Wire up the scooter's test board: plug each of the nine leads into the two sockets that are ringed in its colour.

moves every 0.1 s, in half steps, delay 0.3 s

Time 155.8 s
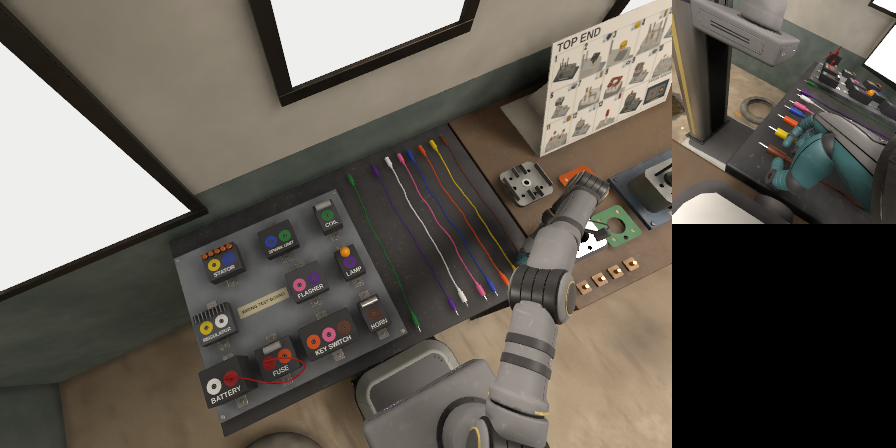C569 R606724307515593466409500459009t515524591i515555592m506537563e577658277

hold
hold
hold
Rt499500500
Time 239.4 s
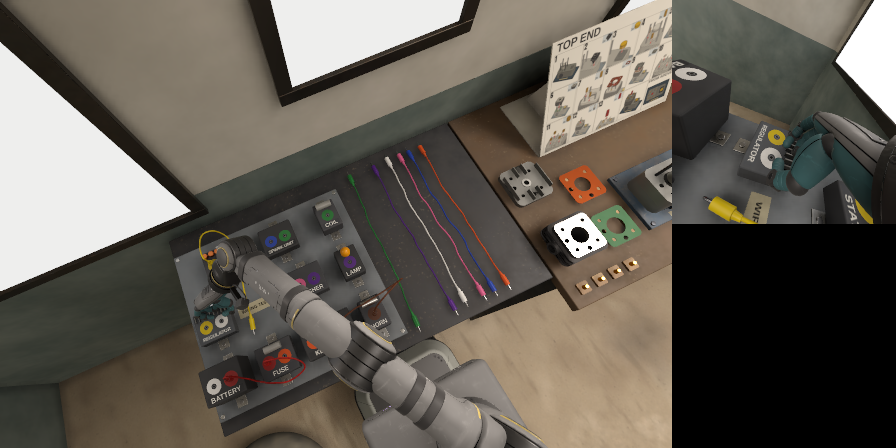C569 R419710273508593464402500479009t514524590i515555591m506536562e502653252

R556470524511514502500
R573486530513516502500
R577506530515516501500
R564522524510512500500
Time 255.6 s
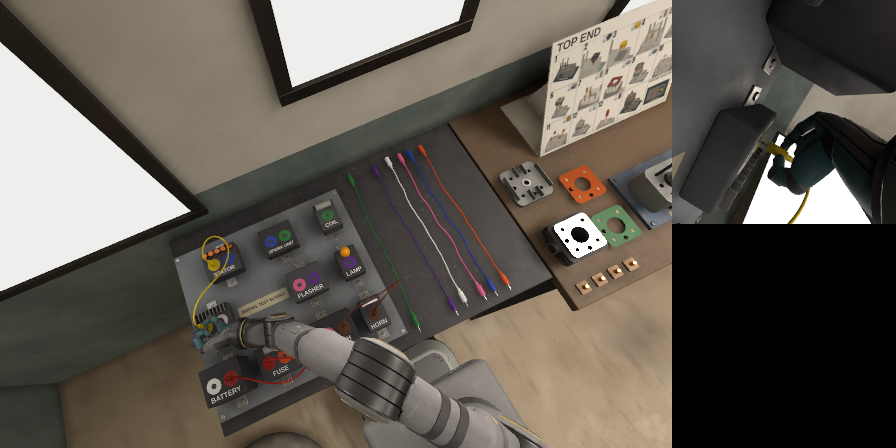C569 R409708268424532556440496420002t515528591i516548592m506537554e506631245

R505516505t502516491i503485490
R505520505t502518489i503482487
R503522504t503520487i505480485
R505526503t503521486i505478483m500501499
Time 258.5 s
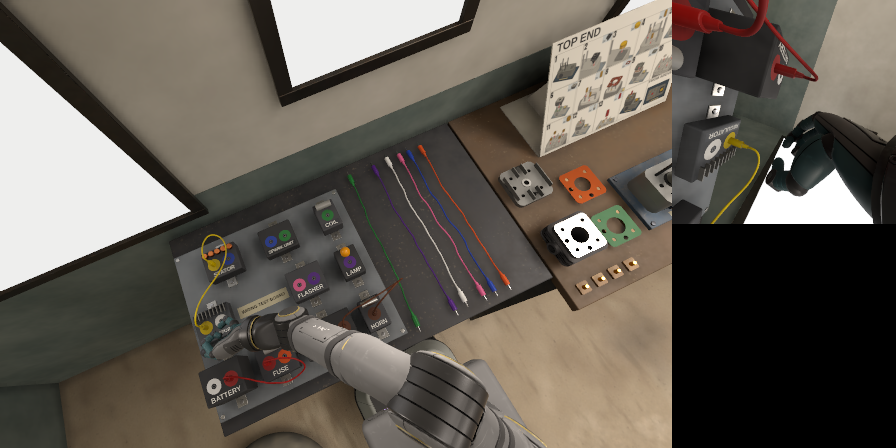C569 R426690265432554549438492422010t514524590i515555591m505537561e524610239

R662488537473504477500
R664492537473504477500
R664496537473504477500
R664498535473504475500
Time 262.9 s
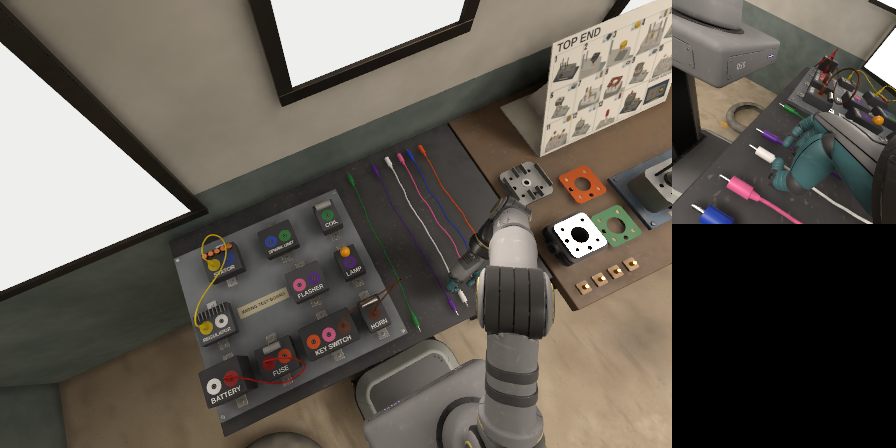C569 R563720291515593466408500460010t514524590i515555591m506537562e552625269

R500518500
hold
Rt500500501
hold
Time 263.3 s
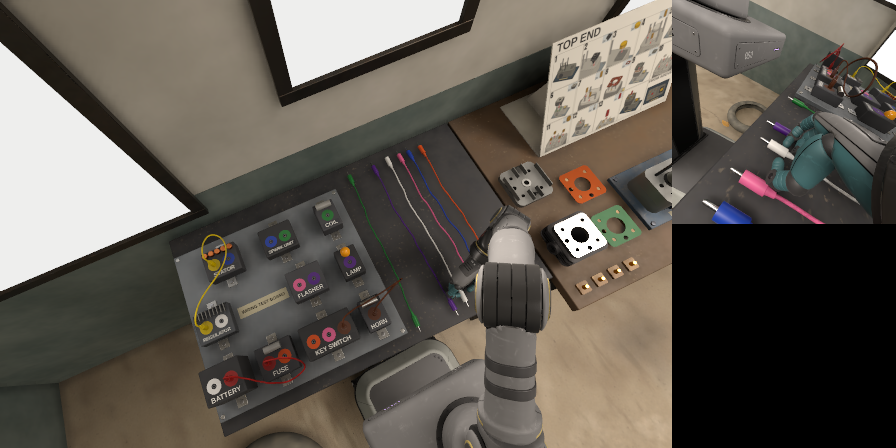C569 R564726289515593466408500460010t514524590i515555591m506537562e553628271

hold
hold
Ri500499501
hold
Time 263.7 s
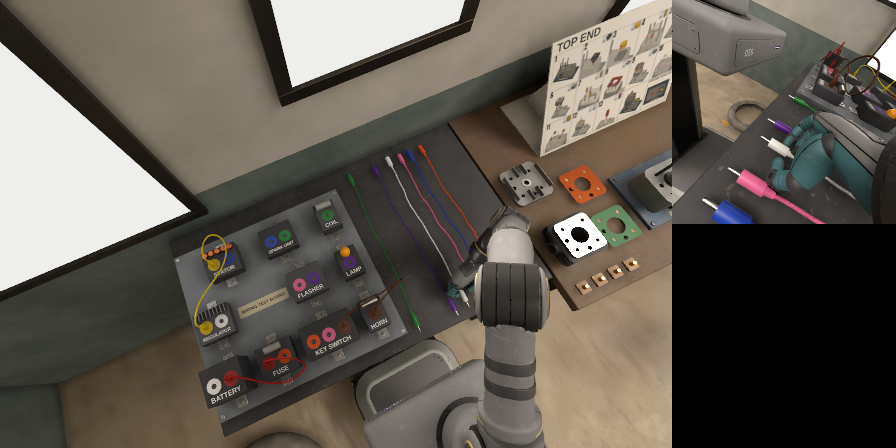C569 R564727289515593466408500460009t515524590i515555591m506537562e553628272

Rt500504500i500496500
Ri501495500
Ri501495500
Ri501495500
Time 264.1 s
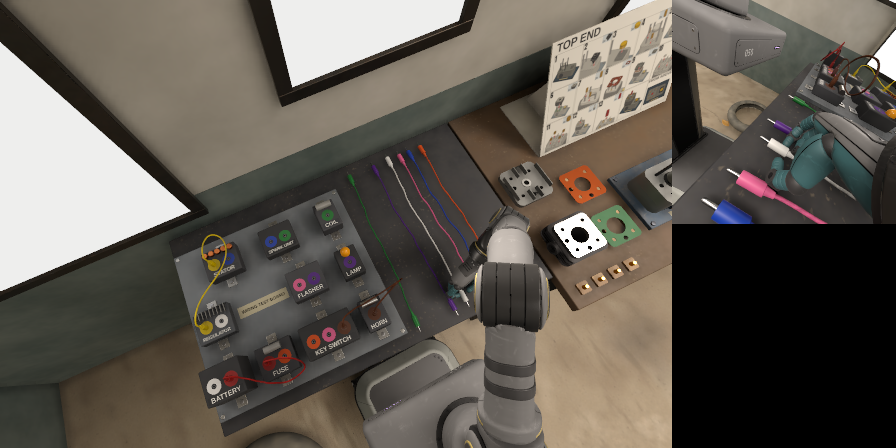C569 R564727289515593466408500460009t515524590i515554592m506537562e553628272

Rt499502500i500495500
Rt500499500i500499500
Rt500502498i500497498m500500499
Rt500506497i501494496m500500497
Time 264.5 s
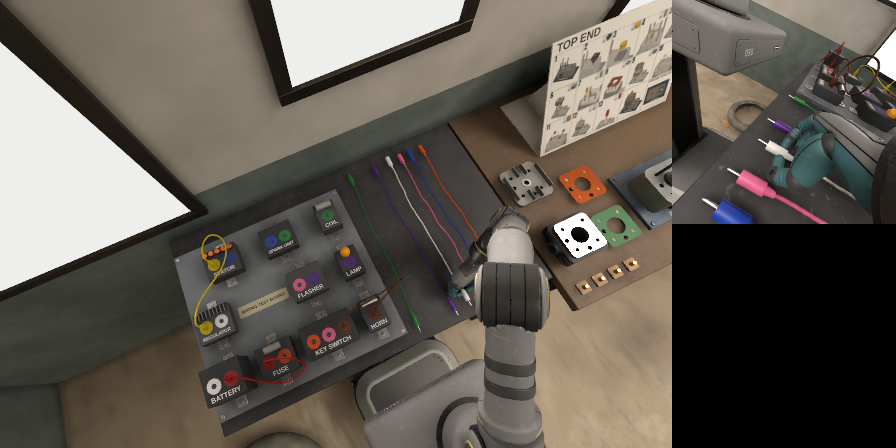C569 R564727289515593466408500460003t515527590i516549592m506537562e553628272

R500500500t500507497
R500494500t500506498i501494498m500500497
R500482500t500503500i500497500m500500497
R500464500
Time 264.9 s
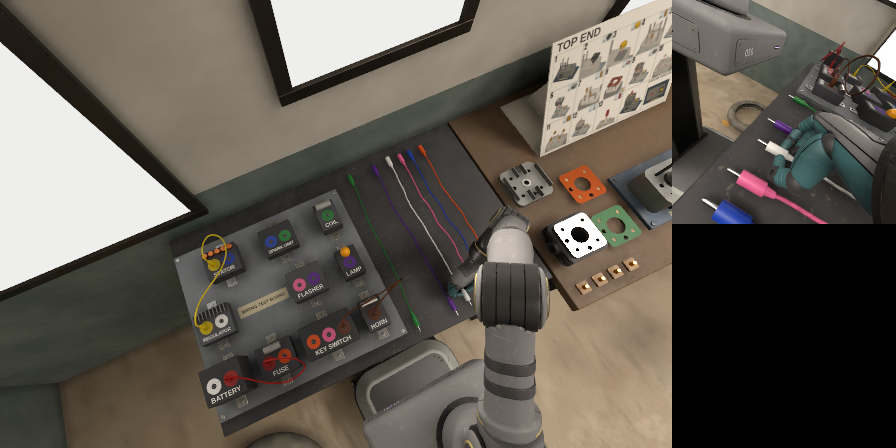C569 R564727289515593466408500460002t515528589i516548591m506537560e553628272

R502440500502500502500m500500497
R502408500507500505500i501497498
R502376498514500507500e509418431
R500344498518500509500
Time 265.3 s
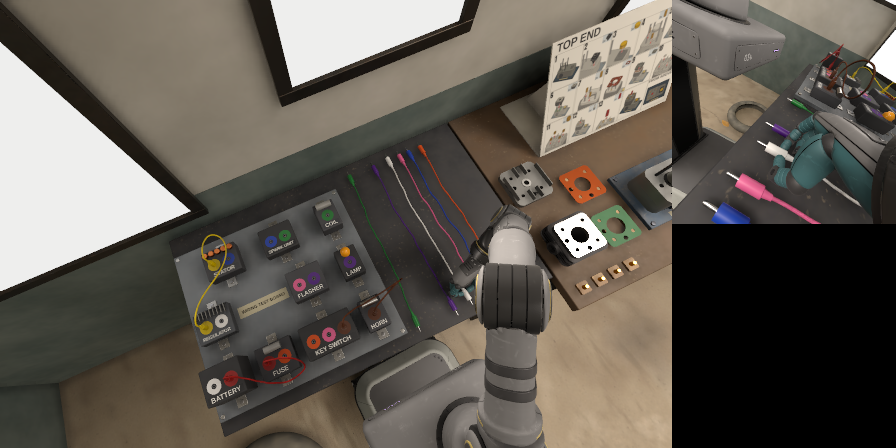C569 R564723289515593466408500460002t515528590i515548592m506537557e552627271

R501324496522502510500t501504498i501496498m500500499
R501314496525500511500t501505497i501495497m500501498
R501310496525500513500t501506497i501494497
R501308496525500513500t501507497
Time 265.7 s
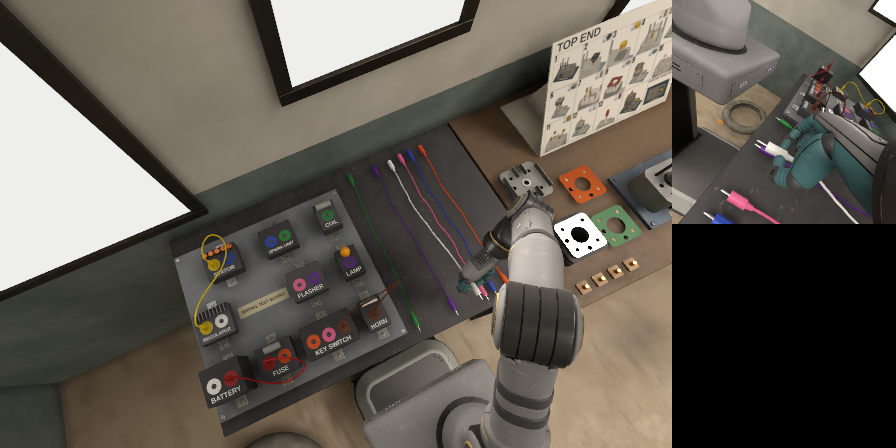C569 R564703289511596474408500461002t515527591i516548592m506537555e553615261

R503312495523500514500t501507497i501493496
R503326495523500514500t501508497
R502350498519500513500i501492496
R502388498514500509500m500500499
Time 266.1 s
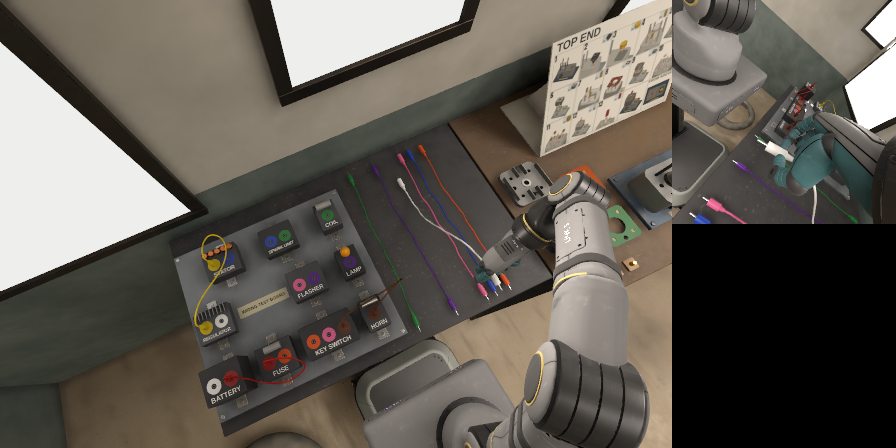C569 R564673289505599488408499461002t515528590i516547591m506538553e555602243

R500426500509500504500
R500460502
R500482502502500502500
hold
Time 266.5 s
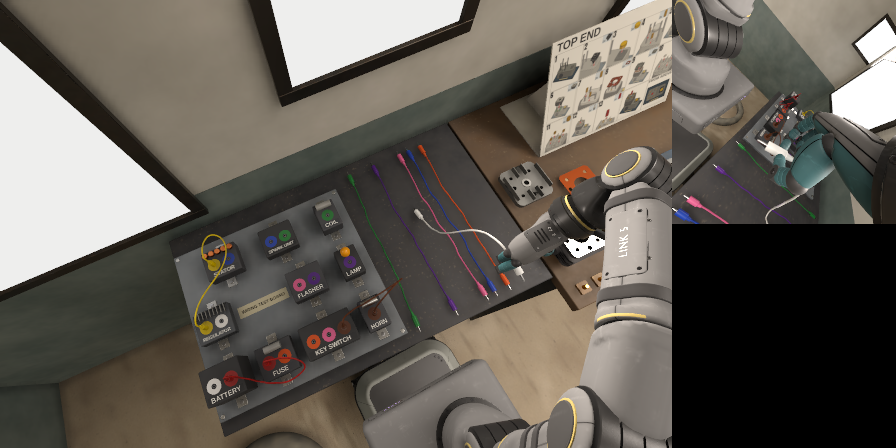C569 R564650289498600499408498461002t515528590i516547592m506538553e557599232

Rt501506497i500494497
Rt501503499i500496499
R498500502i500496498m500500501
hold
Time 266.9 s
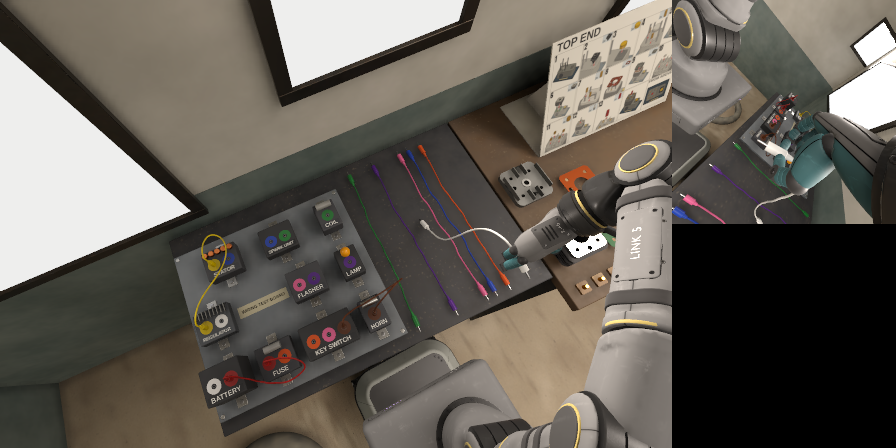C569 R564647289498600500408498461002t515528590i516547592m506538552e558598231

hold
R499500504
hold
hold
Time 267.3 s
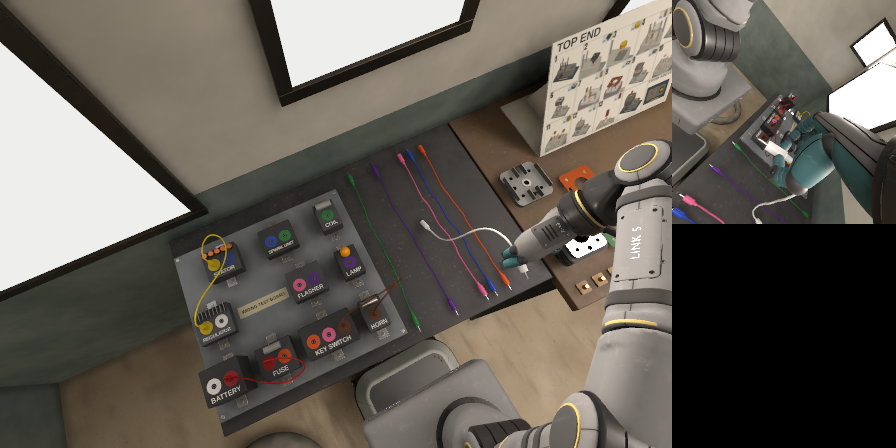C569 R564647289498600500408498461002t515528590i515547592m506538553e558598231

hold
R493500514504500501500
R484498532511502504500
R468494565522502510500
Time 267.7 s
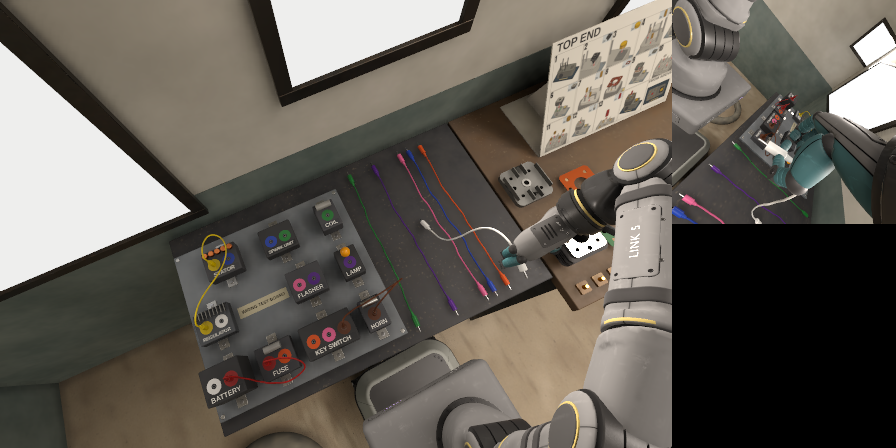C569 R564647289498600500408498461002t515528591i515547592m506538553e558598231

R456490594533504514500
R446484617544506518500
R439474626553506520500t500505498
R442454620555506522500t500506497i501495497
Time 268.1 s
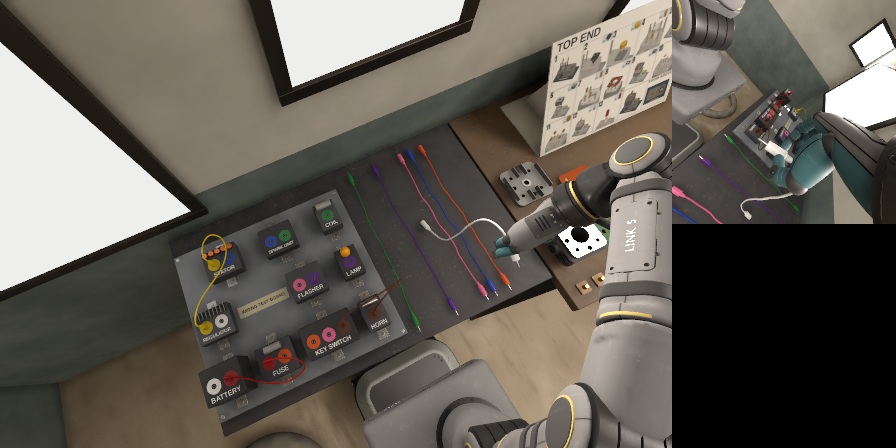C569 R561646296495600508408498461002t515528591i515547592m506538553e557599232

R447434604553502522500t500507497i501494497
R450410579543496520500t501508496i502493496
R448390555534490516500i502492495
R441372530521482512500t501509496m500500499
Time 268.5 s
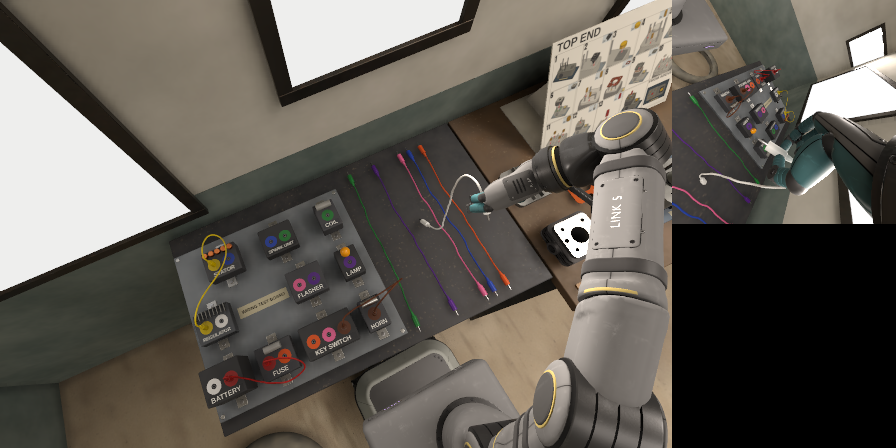C569 R551641316485593534407498463002t515528590i515547592m506538553e556601238

R433366511512476508500
R417380494507470507500
R402404481505468505500
R384436468503468505500
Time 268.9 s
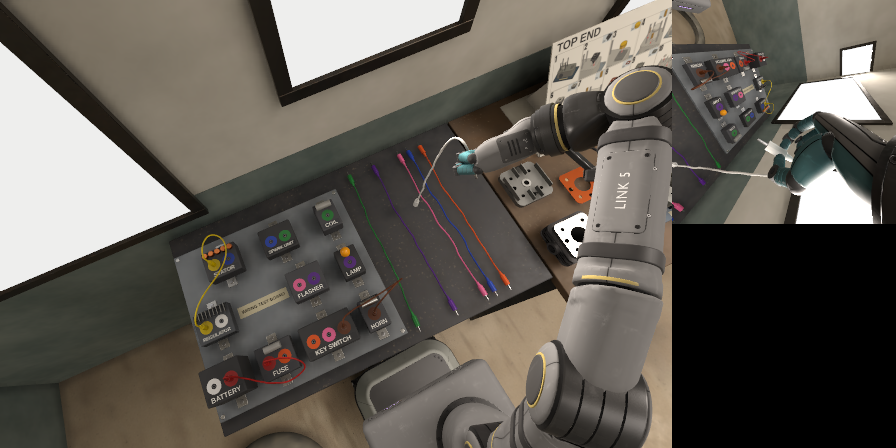C569 R542623325475584548410497457001t515528590i517547592m506538553e556602243

R369464457503468505500
R352484442503466505500
R339492428503466505500
R327496410503468504500t502505498i500494497
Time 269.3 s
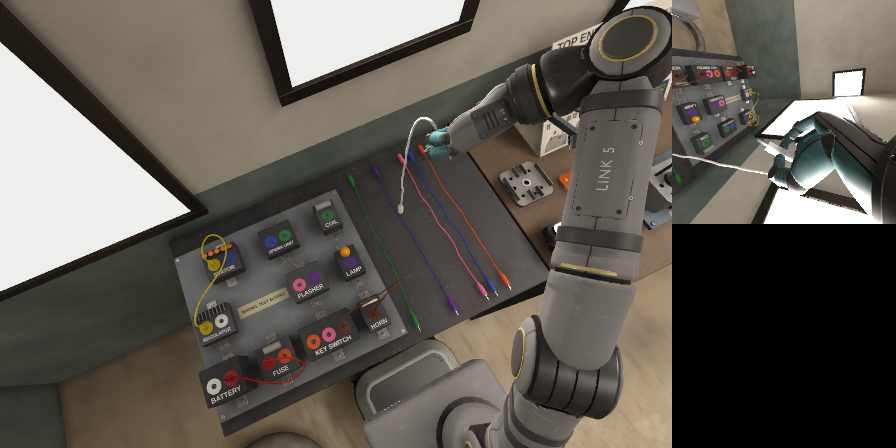C569 R526608322465582545418496442001t515528590i517547592m506538552e554606250

R321498397503468504500t502506497
R325500388503468504500t502507497i500493496
R335500386503468505500t501508496i500492495
R354500388503468505500
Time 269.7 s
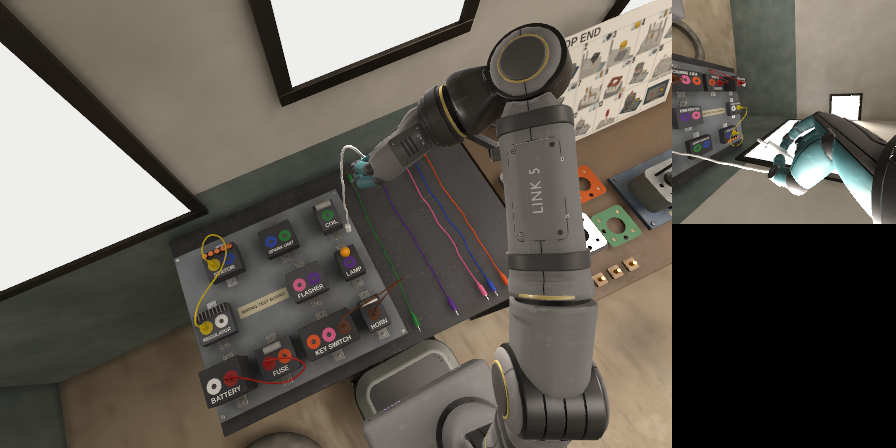C569 R500607310455580539430496429002t515528590i517547592m506538552e548604244

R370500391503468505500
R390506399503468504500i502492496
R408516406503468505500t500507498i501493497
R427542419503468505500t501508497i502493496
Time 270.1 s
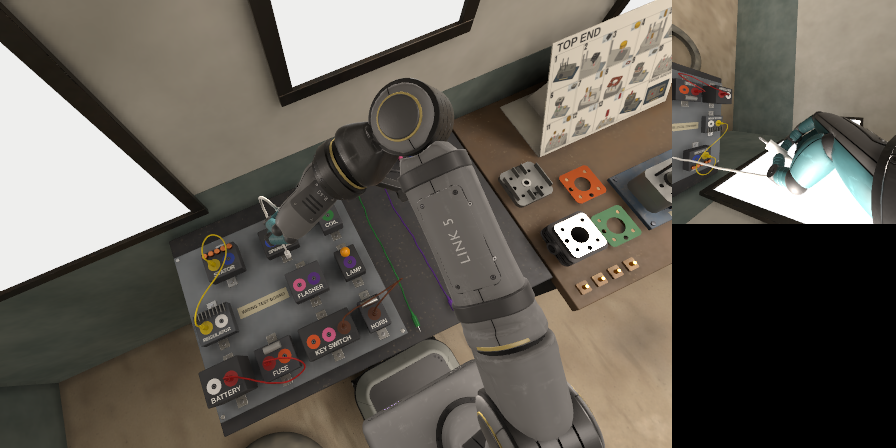C569 R473607291447579532444496417001t516528590i515547591m506538552e543601236

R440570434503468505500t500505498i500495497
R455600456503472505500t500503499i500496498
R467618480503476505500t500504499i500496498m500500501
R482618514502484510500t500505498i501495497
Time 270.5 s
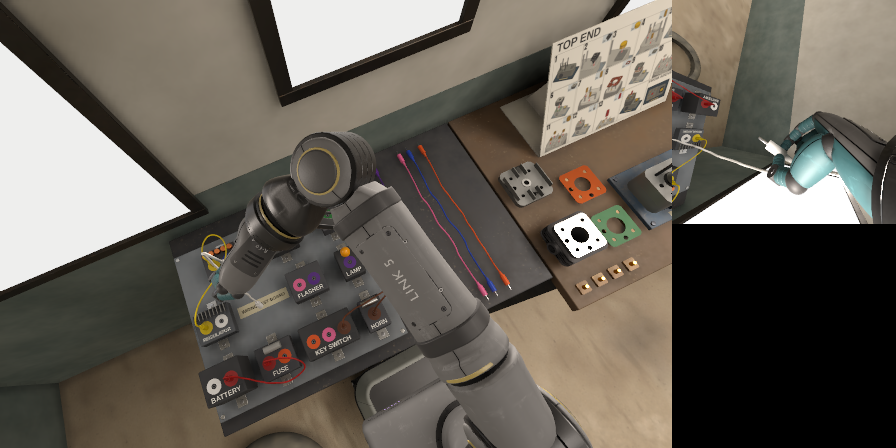C569 R458611276440577523460496409001t516528590i516547592m506538552e540601233

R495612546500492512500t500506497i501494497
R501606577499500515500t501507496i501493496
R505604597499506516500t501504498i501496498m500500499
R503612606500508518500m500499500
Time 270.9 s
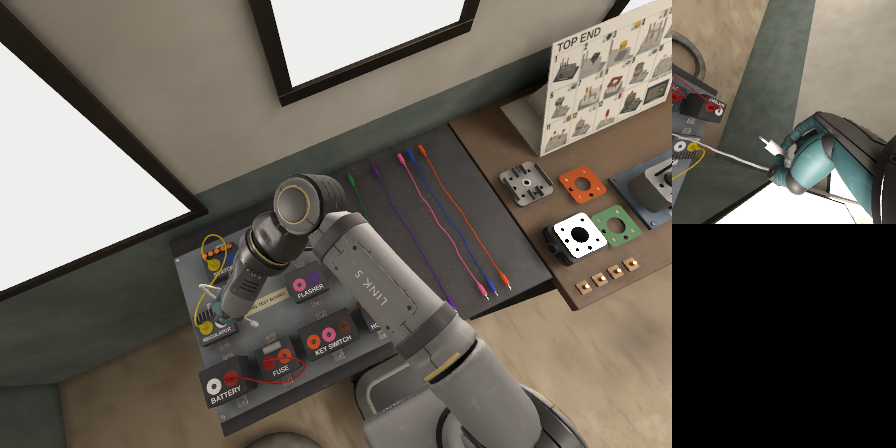C569 R452629273435574517472496404002t516528591i515547592m506538553e539601232

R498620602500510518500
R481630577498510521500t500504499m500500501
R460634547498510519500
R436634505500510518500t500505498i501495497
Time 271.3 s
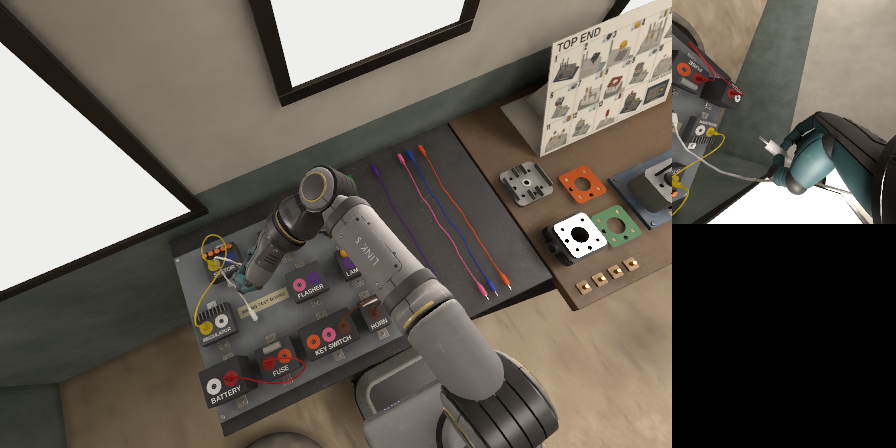C569 R452646288428568517470493405002t516528590i516547592m506538553e535605240

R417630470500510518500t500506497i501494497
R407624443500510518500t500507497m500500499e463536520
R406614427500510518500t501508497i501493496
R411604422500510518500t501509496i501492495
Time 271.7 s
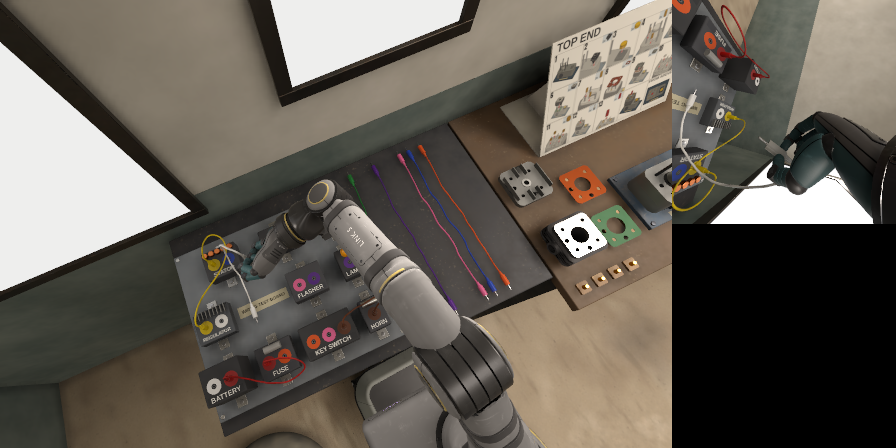C569 R444668294422560520467489406002t516528590i516547592m506538554e529612249

R417596423500510518500
R427584431499508516500
R437570439499508515500
R455550456498506513500
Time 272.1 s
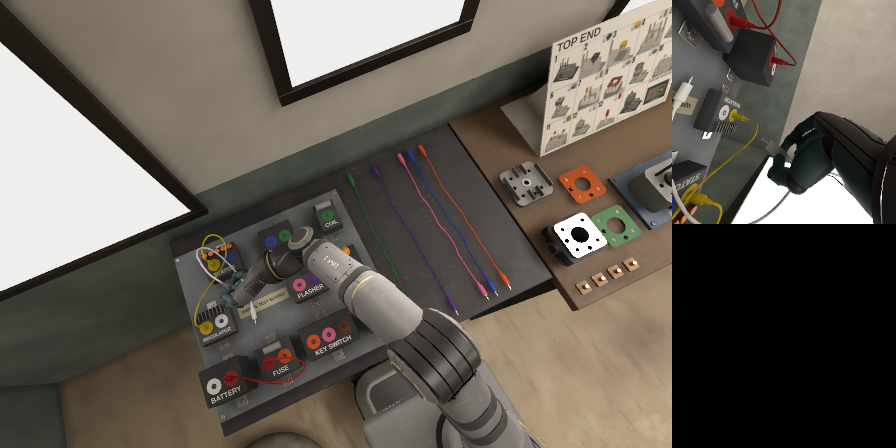C569 R429686284418551524463484408001t516528590i515547591m506538553e523618252

R471532469t500507497i501493496
R485516485t500504499i501496498
R495508493t500503499
Rm500500501
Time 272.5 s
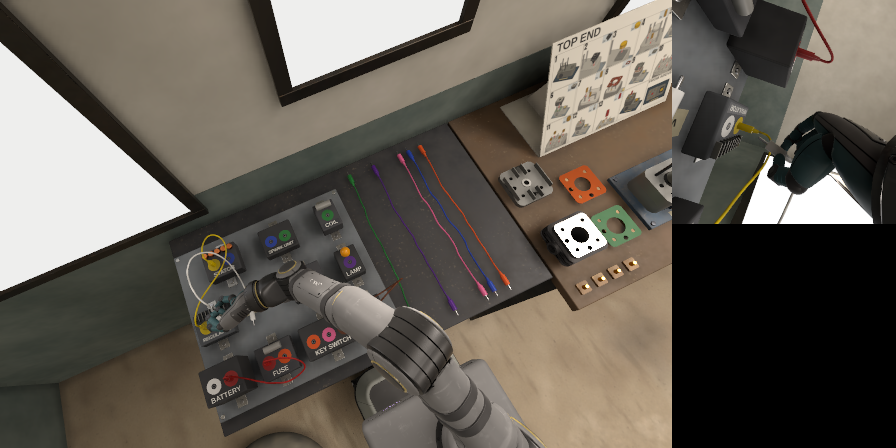C569 R419697275415545527461481410001t516529590i515547591m506538553e517625254

hold
hold
hold
hold
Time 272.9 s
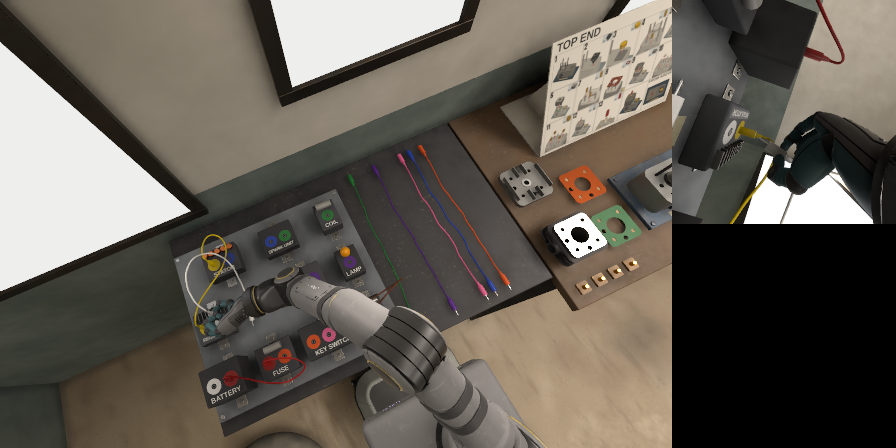C569 R418698273415544528461480410002t515528591i516547592m506538553e516627254

hold
hold
R504496501
hold
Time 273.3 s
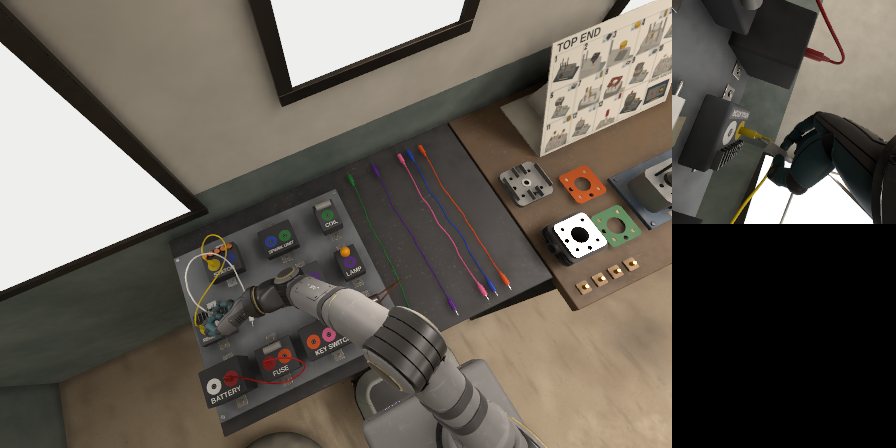C569 R418698273415544528461480410002t515528591i516547592m506538554e516627254

hold
hold
R502498500
hold
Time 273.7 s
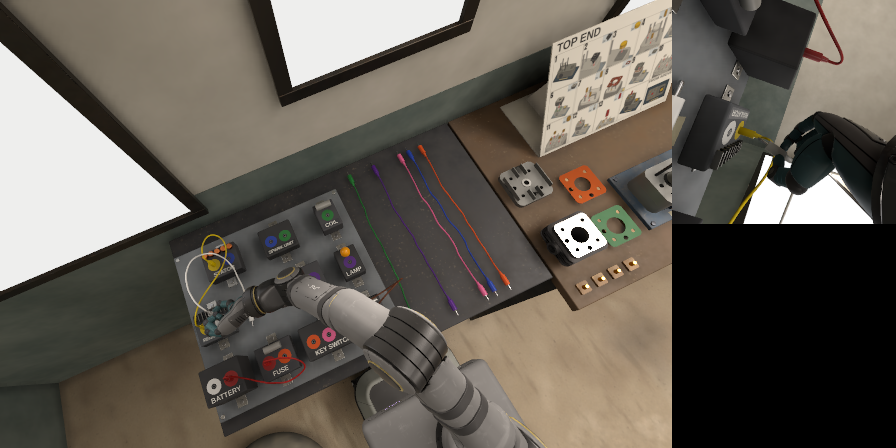C569 R418698273415544528461480410002t515528591i516547592m506538554e516627254

hold
R500504498506508501500
R498510498513518502500
R495518495523530504500
R492526491531540502500
R494534491531538500500
R499538494524530497500t500505498
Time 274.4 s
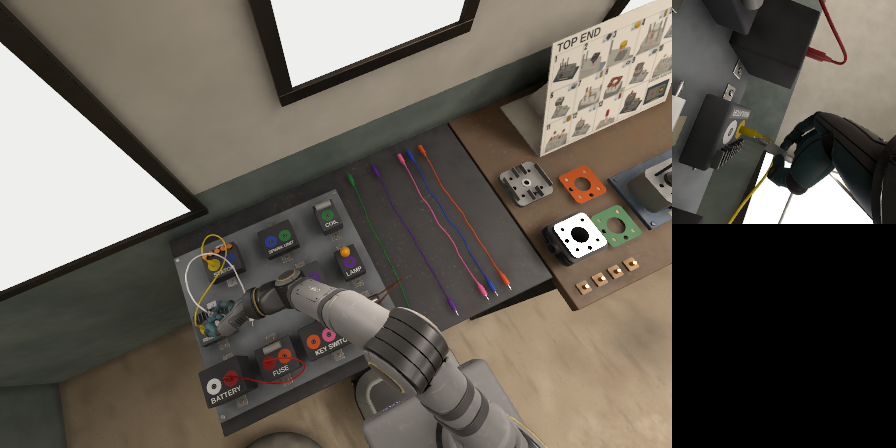C569 R418699273415543532458482411002t515528591i516547592m506538554e516626253

R502536498516518499500t500504498
R502530500508510498500
R500520500t501504498
R500514500
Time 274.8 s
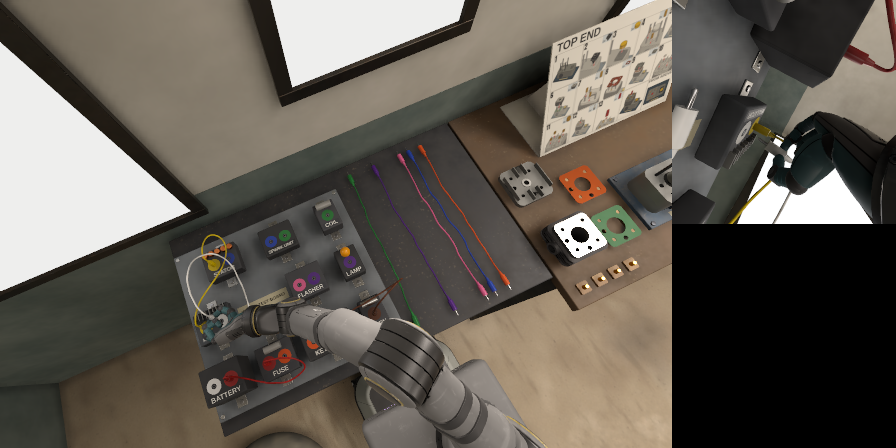C569 R417703272423535554441495419002t515528591i516547592m506538554e514625250

hold
hold
R502500502
hold
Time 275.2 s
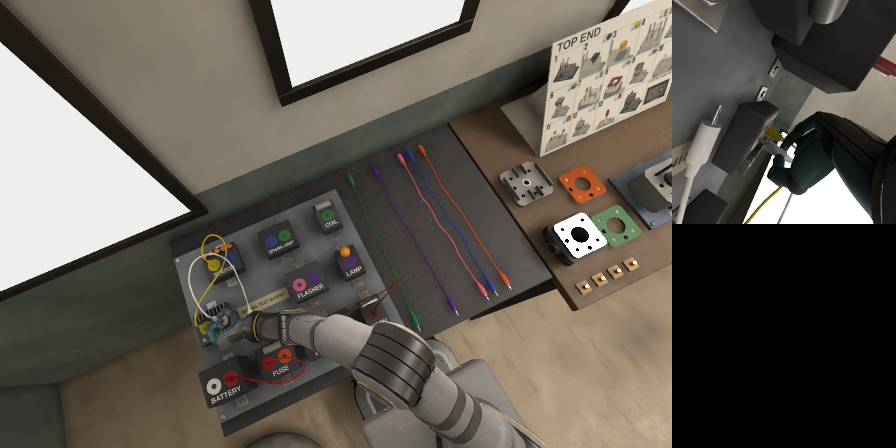C569 R417707272426534558438498422002t515528590i516547592m506538554e512627249

R502500502
Rt501505498i501495498
Rt501506497i501494497
Rt501507497m500500499
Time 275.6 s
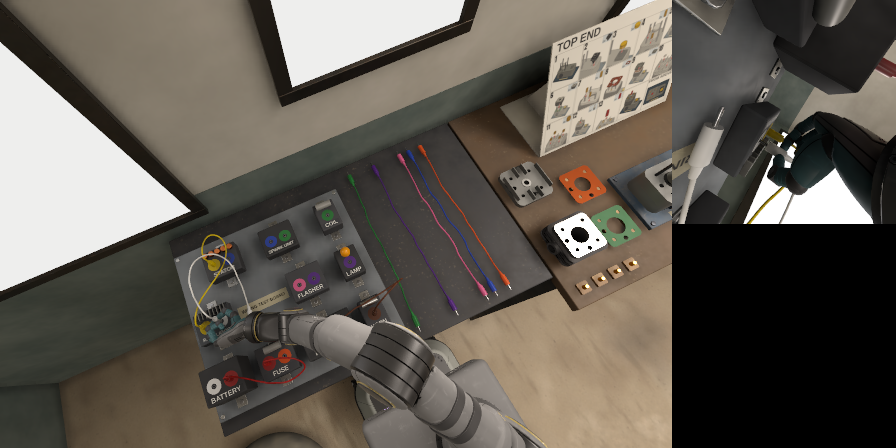C569 R417708272426534558438498422002t515528590i516547592m506538554e511627249

Rt501508497i501493496
Rt501509496i501492495
hold
Rt501507497i501493497
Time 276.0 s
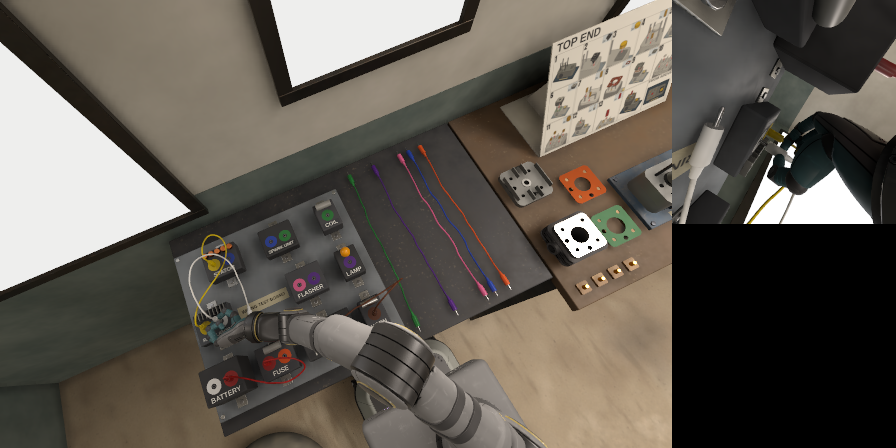C569 R417708272426534558438498422002t515528590i516547592m506538554e512627249

R502500502t501510496i502491495
R507502505t502512494i503489493
R509506506
R509510506t502515492i503486491
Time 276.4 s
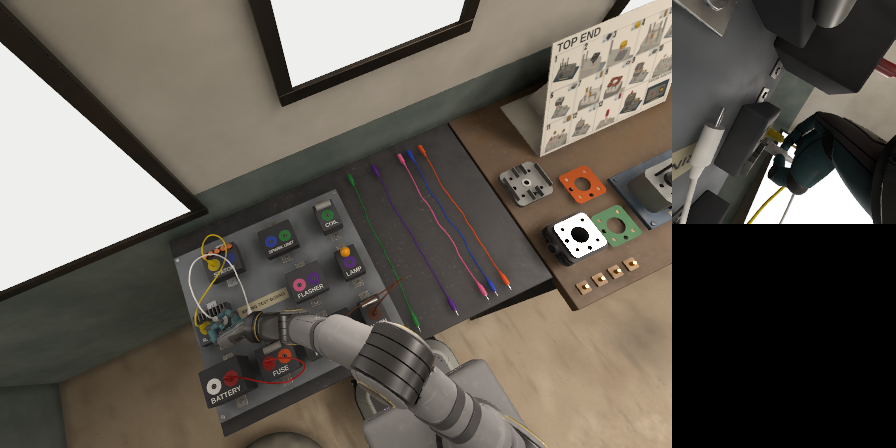C569 R417708272426534558438498422001t515528590i515547592m506538553e511627249

R507516505t502517490i504484489
R505520503t502519488i504482487
R505520503t503521486i505480484
R505522503t504523485i506478482
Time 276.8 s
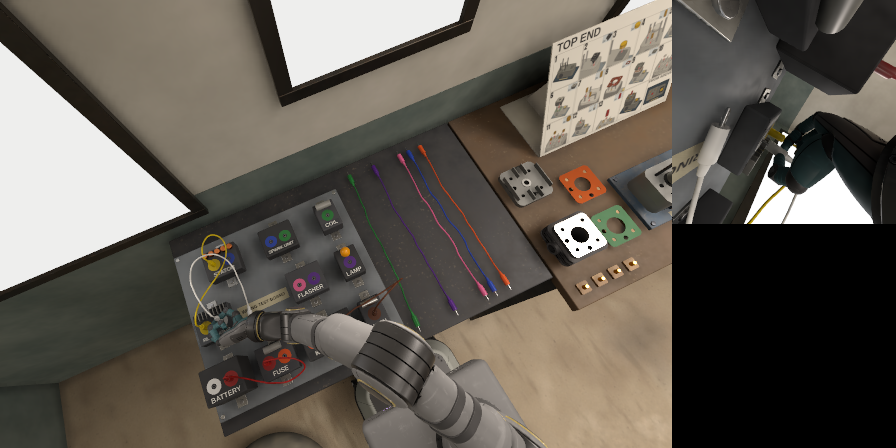C569 R418708273426533558438498422001t515529590i515547592m506538553e512627250

R505526503t505523483i506477480
R505528503
R505526503
hold
